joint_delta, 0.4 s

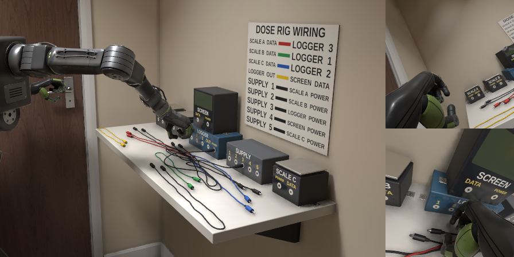R joints 70 101 -100 106 35 -47 108, 349 -617 39, 23 4 -97, 38 -92 5, 10, tips 17 30 107, 17 65 108, 6 43 74, -10 40 66, -22 39 60. L joints 3 5 -23 125 50 -43 -26, 408 -64 169, 40 -71 -59, -42 43 -80, 9, tips 18 -30 106, 17 -65 108, 6 -43 74, -10 -40 66, -22 -39 60. Torso joints 459. Base. Camera -1178 -1131 504, 93 28 -25, 29 -96 1

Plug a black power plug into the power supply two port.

R500490497494497492516501t500500500i499500500m500500500r500500499l500500500 L500500500500500500500499t500500500i500500499m500500500r500500500l500500500 B500500500
